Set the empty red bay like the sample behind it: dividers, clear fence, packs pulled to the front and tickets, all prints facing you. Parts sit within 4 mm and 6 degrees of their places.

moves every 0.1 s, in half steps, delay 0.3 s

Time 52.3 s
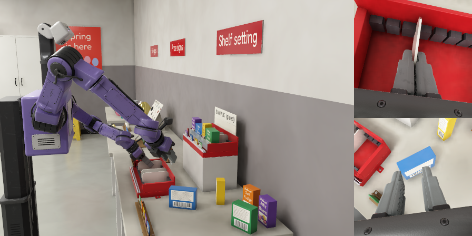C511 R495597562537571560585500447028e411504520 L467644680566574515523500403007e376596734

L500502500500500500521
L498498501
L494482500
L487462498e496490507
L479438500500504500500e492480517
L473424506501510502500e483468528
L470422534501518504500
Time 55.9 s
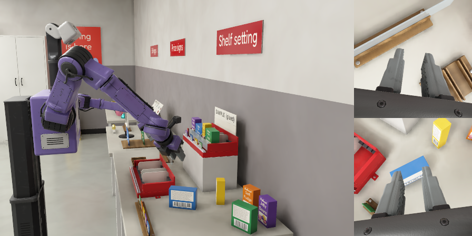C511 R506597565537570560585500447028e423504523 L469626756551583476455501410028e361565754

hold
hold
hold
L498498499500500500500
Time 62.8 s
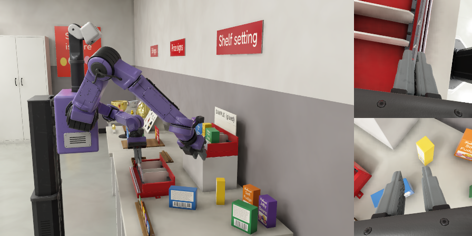C511 R525597569537571560585500448028e441504528 L452631652512584447403500477006e400582751

L502504499
L502508499501498502500
L504512501
L502512501501496502500
L502512499
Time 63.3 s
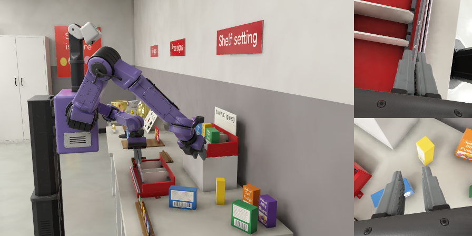C511 R525597569537571560585500448028e441504528 L453631652512584448403500477006e400582751

L501512498
L501512496
L501512496
L499512498498500499500
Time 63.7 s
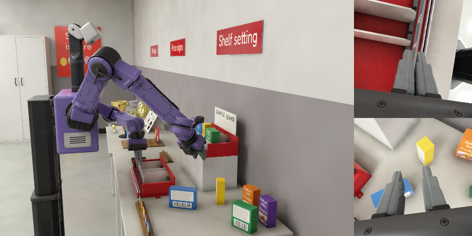C511 R525597569537571560585500448028e441504528 L453633652512585448403499475006e400583750

L500514500
L500514500
L500514500
L498512501498500501500
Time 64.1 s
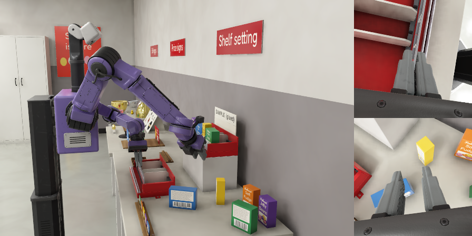C511 R525597569537571560585500448028e441504528 L453636651512584448403499475006e400584750

L498512501
L500512500
L501514502498500499500
L501514502
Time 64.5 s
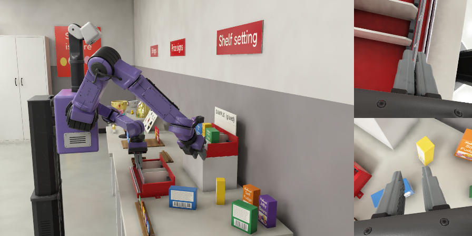C511 R525597569537571560585500448028e441504528 L453638651512584447403499475006e399585750

L500514500
L500514500
L500514500
L500514500
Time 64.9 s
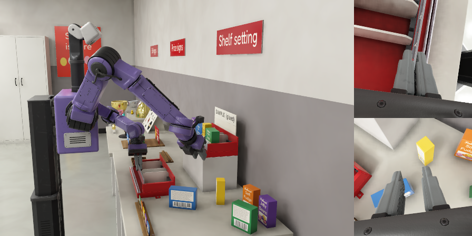C511 R525597569537571560585500448028e441504528 L453640652513583446403499475006e399585750

L500512500
L500512500
L498512501
hold
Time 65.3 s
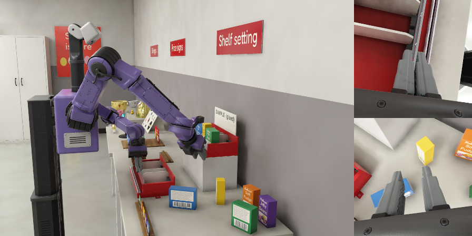C511 R525597569537571560585500448028e441504528 L453643652513583446403499475006e398586750

hold
L500502500
hold
hold
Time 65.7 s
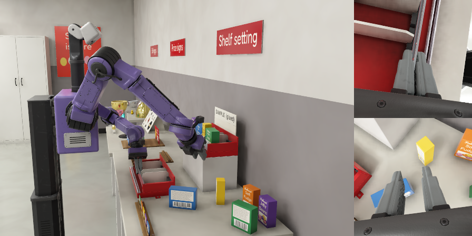C511 R525597569537571560585500448028e441504528 L453645652513583446403499475006e398586749

R502500501
R518498505501502496500
R545492512502504487500e519512501
R578486519503508476500e532520501
R612482526503512468500e547530503
R640478524502520462500e557544502
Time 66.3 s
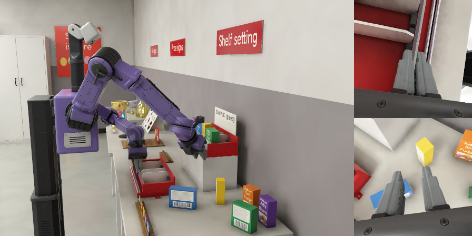C511 R526597570538570560585499447028e441504528 L453645652513583446403499475006e398586749

R659478518501528460500e565558500
R667482502502538462500e566570498
R665494481499546469500e565582494
R652512456498552480500e562592490
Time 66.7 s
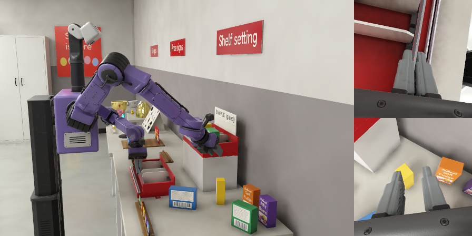C511 R545594574554561558579485441028e448509528 L453645652513583446403499475006e398586749

R630536431498554494500e554600486
R602558412499554511500e544606481
R573576400503550524500e534606480
R543586398509544533500e524596483
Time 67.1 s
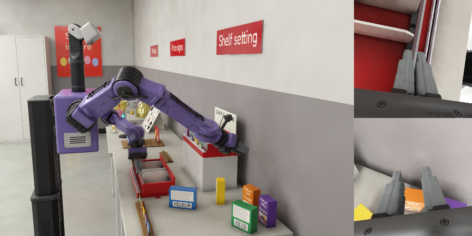C511 R572594571576550541558474423028e460521529 L453645652513583446403499475006e398586749

R518590405514534535500e517584487
R500586421516524535500e510568491
R492572436517516530500
R488556451517510524500
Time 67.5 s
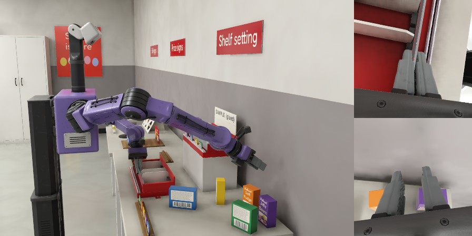C511 R584606556577560520538482409028e466538526 L453645652513583446403499475006e398586749

R489536468513506517500
R491520482
R496508493503502503500
hold
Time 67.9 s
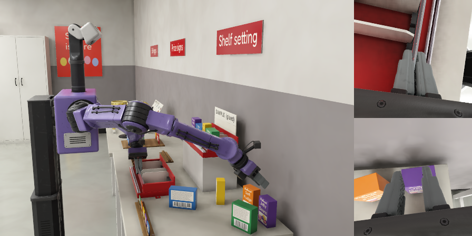C511 R583618545568571520531497405028e468549525 L453645652513583446403499475006e398586749

hold
hold
R498500499500506500540 L500502500501500502514
R493502498500512500540 L500496500
R488502495501522502540 L499478502
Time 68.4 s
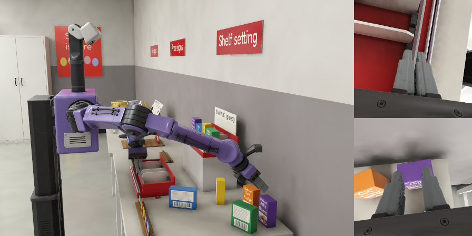C511 R582620544566572521530500405028e467551524 L453645652513583446403499475006e398586749

R484504494499530502510 L498456509e492486509
R481502493499538502500 L497436526499496498500
R479504492499542502500 L497426547498492499500
R478502488501546502500 L497424576495484497500
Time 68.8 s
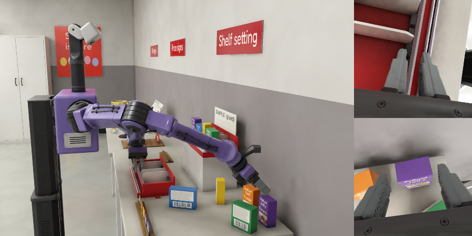C511 R581620543567572515522500402070e467548524 L453643652512583446403498475020e399586749

R479502485501546504500 L498428601493476498500
R479500485501548504500e524444603 L499436619493470498500
R479500485501548502500 L499442627493468498500
R480500487501546502500 L500446631493466496500
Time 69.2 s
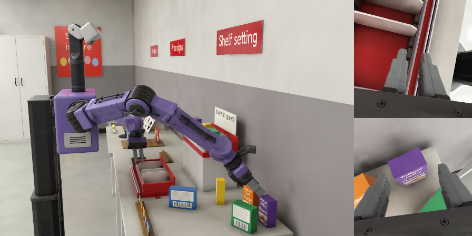C511 R578621542568573499499500400070e470536533 L453631660516582445405499470020e392579754

R480500487501546502500 L499450634493466496500
R480502487501546502500 L499452634494466495500
R478506488501546504500 L499452634494468495500e403414468
R476506490501546504500 L501452633494468493500
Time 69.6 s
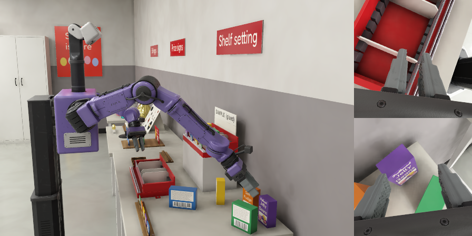C511 R574621539564574482472500404070e473528550 L452621682528580446412499452020e372561758

R475504493501546504500 L502452635494468493500
R475506493501544502500 L500452635494468493500
R475504493501542502500 L498452636494468493500e444476464
R477504492501536502500 L498452636494470495500e452482470
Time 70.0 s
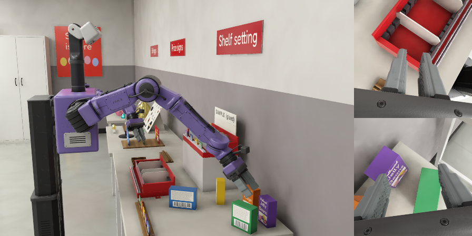C511 R571622537556576466448500415070e475527557 L452613704540577450423499437020e355546753

R479502493501530502500 L499452634496470495500e464486475
R486502496501520502500 L499454627496474495500e472498483
R493502496500512500500 L498458615496478495500e482498489
L498468592499484496500
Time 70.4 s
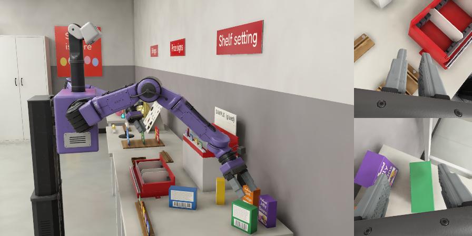C511 R567623536546576454429500429070e475528562 L452605727552574456436500424020e344541747

R498500501500502500500 L498478565499488498500
R500500500 L500488535
hold
L501498504
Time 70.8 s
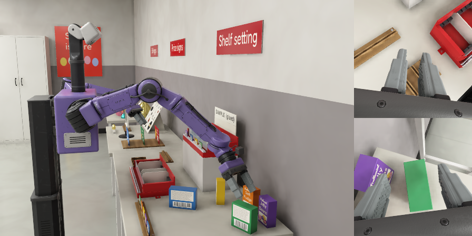C511 R565623535542576451424500435070e476529563 L451598746559571462445500416020e340540745

hold
L500500500
hold
R501510498
R502530491
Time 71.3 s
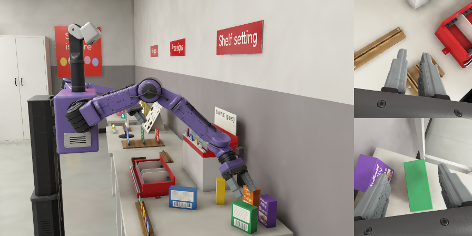C511 R565623536542577451424500435070e476529563 L451597749560571463447500415020e340541745

R505548488
R506554486
R509554487
R507552490
R505548490
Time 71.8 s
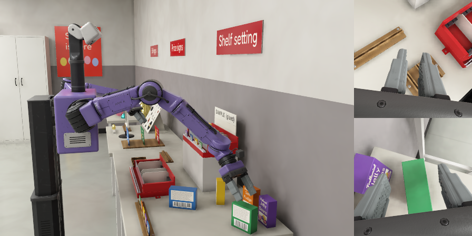C511 R565627535542577451424500435070e477532563 L451597749560571463447500415020e340541745

R506542492
R505532494
R503520497
R502508499
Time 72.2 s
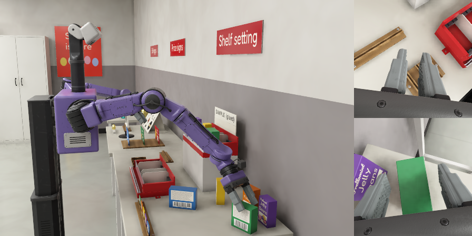C511 R567636533542577451424500435070e479540562 L451597749560571463447500415020e340541745

hold
hold
hold
R500500500500500500495
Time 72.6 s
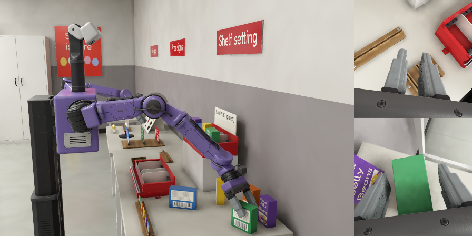C511 R568640532542577451424500435070e480544562 L451597749560571463447500415020e340541745

hold
R500500500500500500495
hold
R500500500500500500495
